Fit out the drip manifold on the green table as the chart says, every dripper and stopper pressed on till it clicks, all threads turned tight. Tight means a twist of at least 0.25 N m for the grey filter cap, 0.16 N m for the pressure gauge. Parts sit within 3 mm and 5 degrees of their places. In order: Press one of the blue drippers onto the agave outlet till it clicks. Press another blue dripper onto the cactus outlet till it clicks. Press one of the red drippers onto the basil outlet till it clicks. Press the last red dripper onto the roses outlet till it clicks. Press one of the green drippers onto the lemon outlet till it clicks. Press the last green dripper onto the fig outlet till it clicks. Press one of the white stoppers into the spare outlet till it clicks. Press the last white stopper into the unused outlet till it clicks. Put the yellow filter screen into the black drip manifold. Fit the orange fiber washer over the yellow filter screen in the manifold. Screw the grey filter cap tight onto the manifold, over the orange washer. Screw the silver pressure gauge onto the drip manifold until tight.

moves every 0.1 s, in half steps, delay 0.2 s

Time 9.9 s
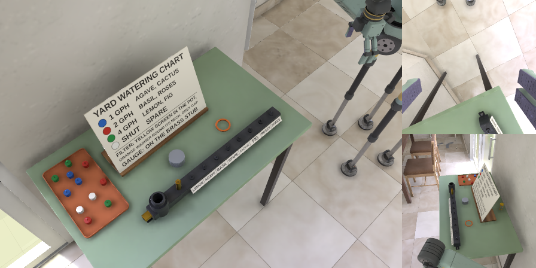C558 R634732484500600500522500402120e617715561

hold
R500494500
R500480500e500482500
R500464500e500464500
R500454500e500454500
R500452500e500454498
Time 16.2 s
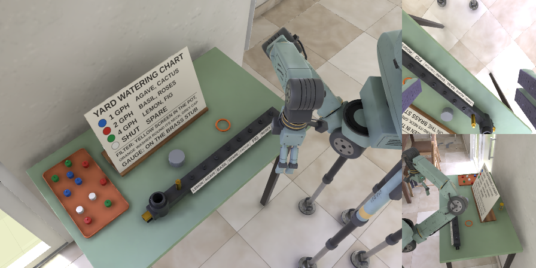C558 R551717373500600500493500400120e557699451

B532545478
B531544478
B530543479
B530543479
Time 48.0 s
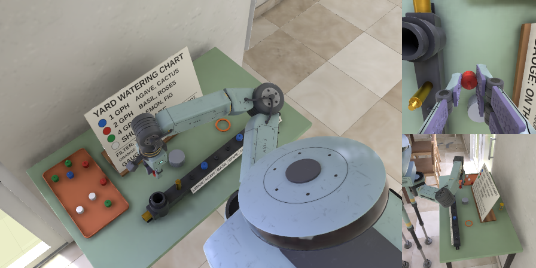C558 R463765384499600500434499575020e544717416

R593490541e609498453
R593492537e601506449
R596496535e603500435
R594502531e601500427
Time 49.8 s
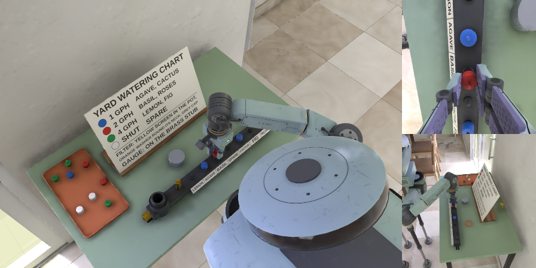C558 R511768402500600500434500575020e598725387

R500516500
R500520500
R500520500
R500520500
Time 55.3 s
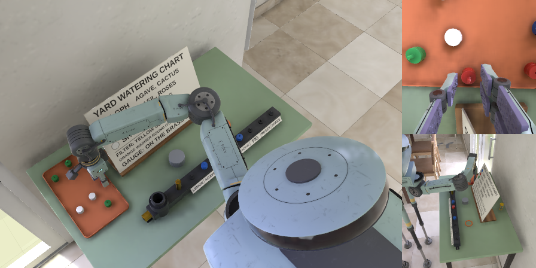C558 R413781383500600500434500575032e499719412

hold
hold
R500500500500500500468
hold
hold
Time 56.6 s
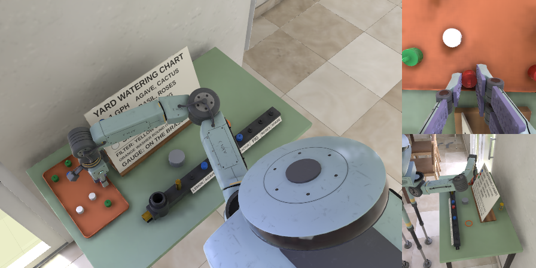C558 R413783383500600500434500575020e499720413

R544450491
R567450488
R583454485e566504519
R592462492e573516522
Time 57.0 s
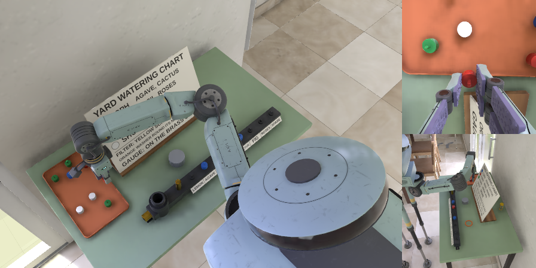C558 R420773382499600500434499575020e503716412

R596472507
R600478520
R597484528
R596488535
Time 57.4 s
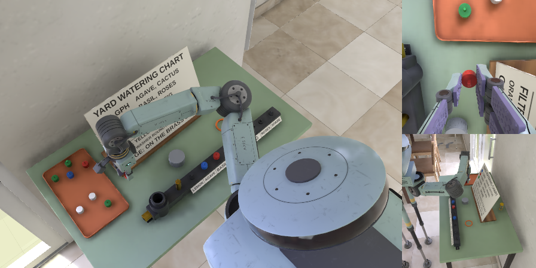C558 R440765382499600500434499575020e521716416

R597492540e609502487
R595496541
R594496545
R594498547
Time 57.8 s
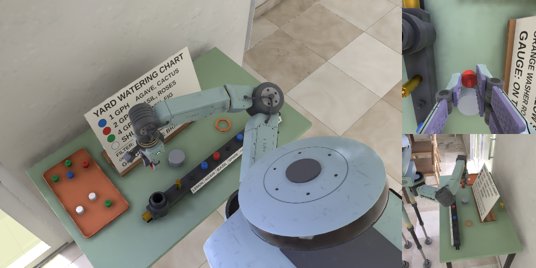C558 R461763390499600500434499575020e544717416

R593500549e601516463
R591500549e600492447
R591498551e595486438
R589498549e584502443
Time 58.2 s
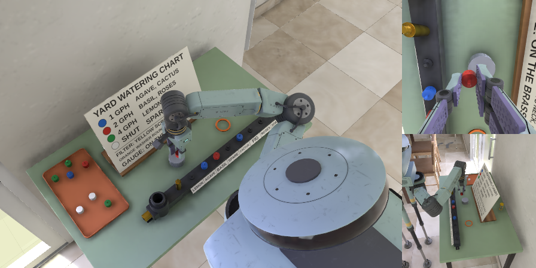C558 R481762400499600500434500575020e567721410

R589500549e577496437
R591500549e567498438
R589498549e559494436
R587500548e551488435
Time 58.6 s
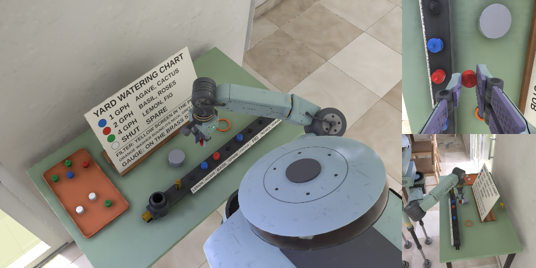C558 R502762411499600499434500575020e587720396

R591500549
R589498549e536500449
R591500551e531488446
R589500549e525498457
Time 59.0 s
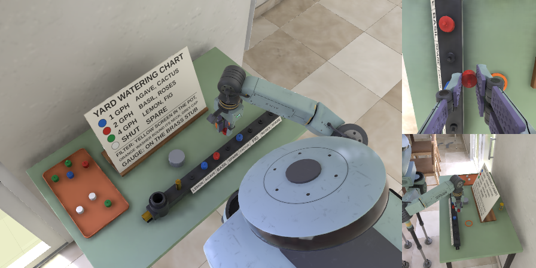C558 R522762422499600499433500575020e599720383

R588502546e523514469
R584508546e518516477
R575514540e510496477
R554518531e506482477
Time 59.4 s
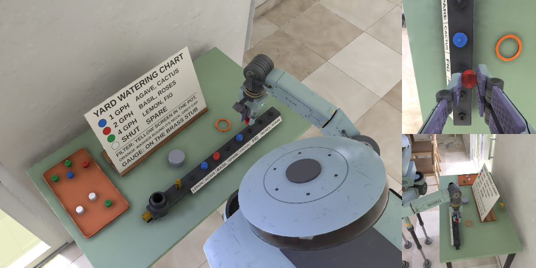C558 R542762433499600499434500575020e605721373

R532520517
R515516508
R506510503
hold
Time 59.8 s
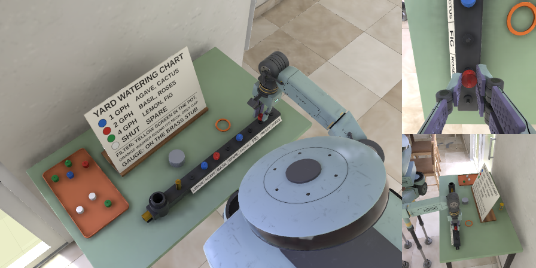C558 R552766438500600499434500575020e607720369

hold
hold
R500504500
R500506500
R500512500
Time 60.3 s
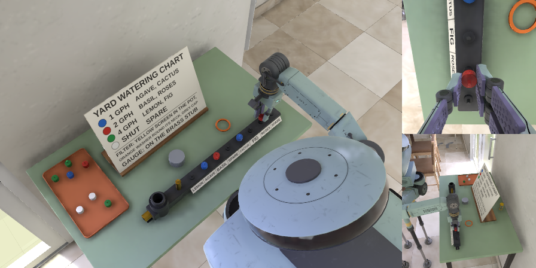C558 R552767439500600500434500575020e607721369

R500518500
R500520500
R500520500
R500520500
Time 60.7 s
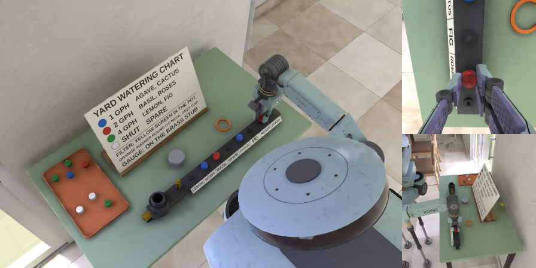C558 R553769439500600500434500575020e608722369

R500524500
R500526500
R498522502
R498510502
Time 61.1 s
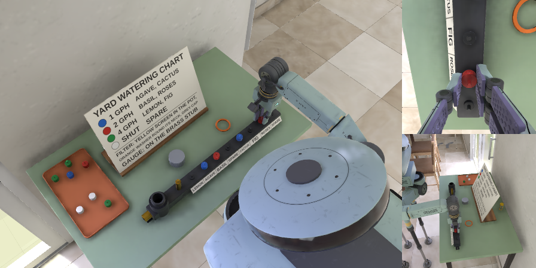C558 R553771439500600500434500575020e608723369

R498496502
R498494502
hold
hold
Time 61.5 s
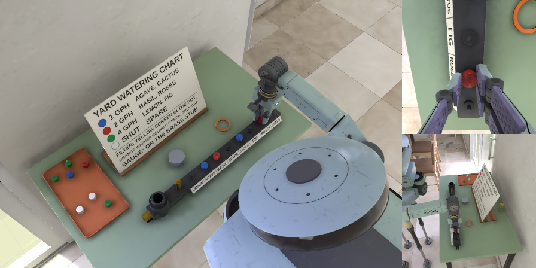C558 R553771439500600499434501575020e608723369

R498492502500500500512
hold
hold
R500500500
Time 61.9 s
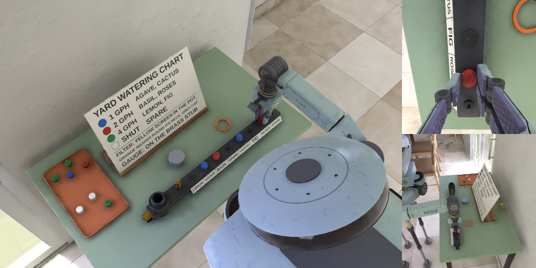C558 R552770439500600500434500575025e608723369

R500492500
R500474498
R489458492
R467454481
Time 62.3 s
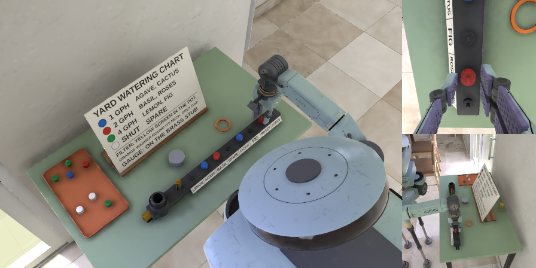C558 R552769439500600500434500575032e608722369

R442466469
R424488457
R415502452
R409506449
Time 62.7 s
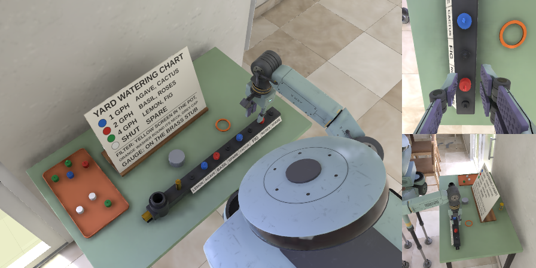C558 R543760433500600500434500575032e605717370

R409506449e474474526
R413506452e471478532
R411506451e472506550
R413506452e467510555
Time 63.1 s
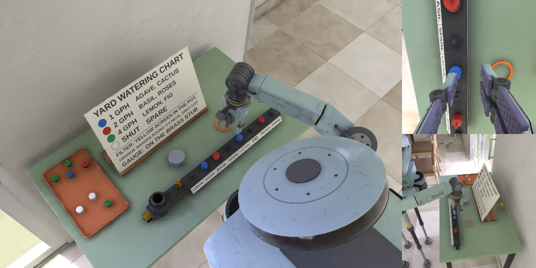C558 R523762422501600500434501575032e601712375

R413506452e457494552
R409506449e449504563
R411506451e441504564
R413506452e433506564
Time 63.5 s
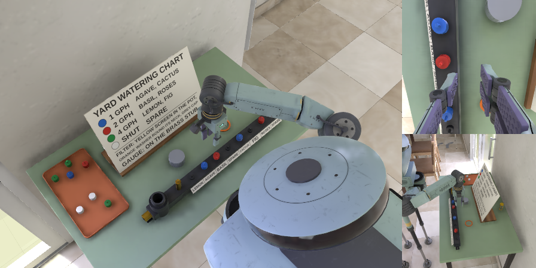C558 R504763411501600500434500575032e592711386

R415506452e425508563
R411506449e416500557
R411506451e408508558
R411506451e403504549
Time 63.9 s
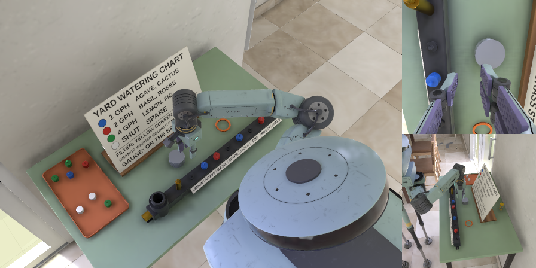C558 R484764400501600500434501575032e576712401

R413506452e400508543
R413506450e395512538
R411506449e393500525
R413506452e397494514
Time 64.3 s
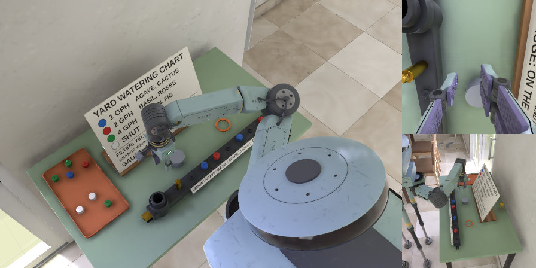C558 R465765389501600500434501575032e554713412

R415504452e391514513
R413506452e392518507
R411508451e395506495
R413508452
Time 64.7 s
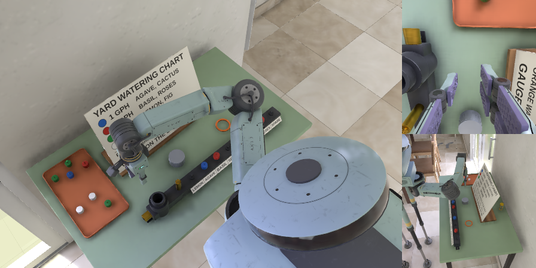C558 R445767377501600500434501575032e529714416

R418512455
R429520462
R446524471
R468524485
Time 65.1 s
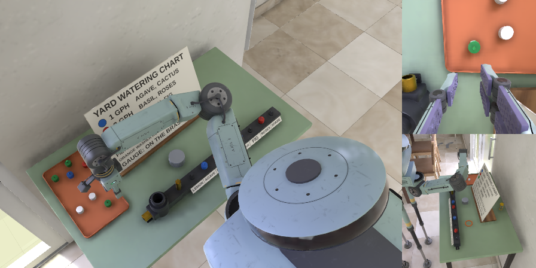C558 R426769367501600500434501575032e506714413

R485520494
hold
hold
hold
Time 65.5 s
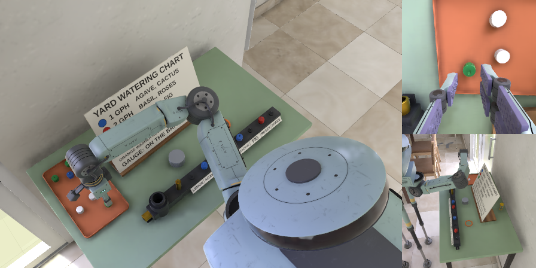C558 R420774363501600500434501575032e497716410

hold
R500514500
R498528500
R498536500
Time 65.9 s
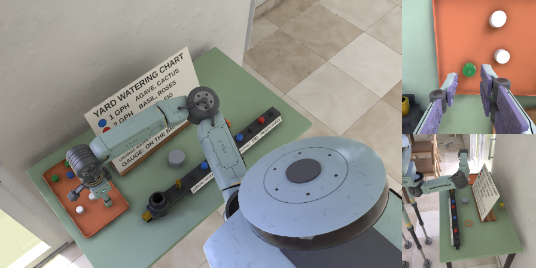C558 R420774363500600500434500575032e497716410

R500538500
R502532500
R502522500
R500510500
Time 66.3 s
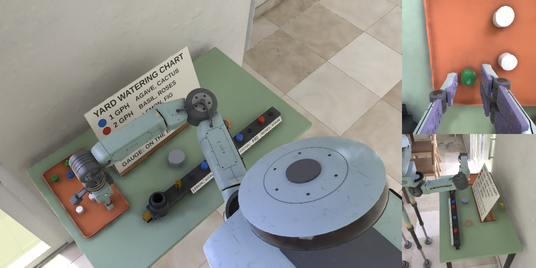C558 R420782363500600500434500575032e496719411

hold
hold
R500500502500500500468
hold
hold
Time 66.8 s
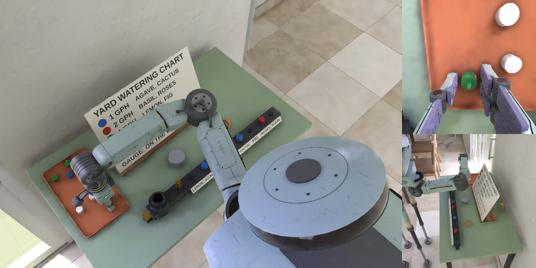C558 R420784363500600500434500575032e496720412

hold
hold
hold
hold
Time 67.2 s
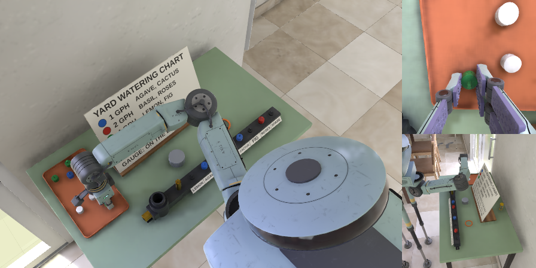C558 R420784364500600500434500575021e496720412

hold
R500498500
R500482500
R506464503
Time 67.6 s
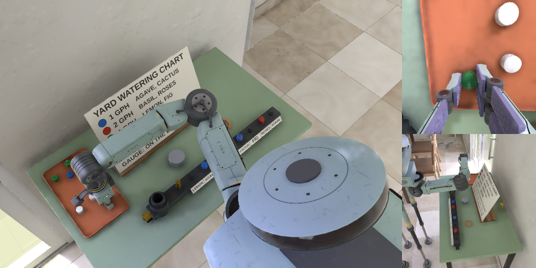C558 R420784364500600500434500575020e496720412

R532460513
R559464524
R580472533
R591478537
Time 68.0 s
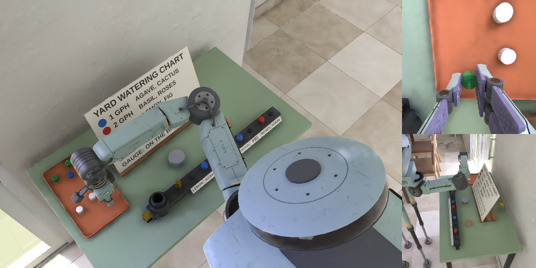C558 R423778365500600500434500575020e500717412

R593480539
R593480539
R595480539
R593482537
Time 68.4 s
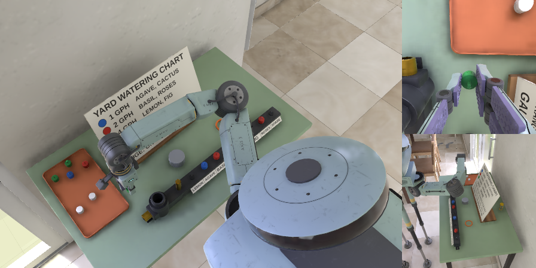C558 R442772373499600500434500575020e521716416

R596482535
R596480532
R597480528
R598482520
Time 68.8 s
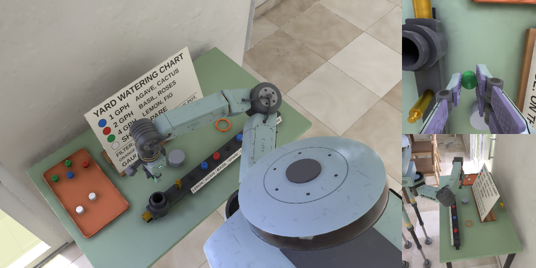C558 R462768381499600500434500575020e546718416

R588492504500500498500e593514464
R571502489e578490456
R544514489e552490468
R519520495
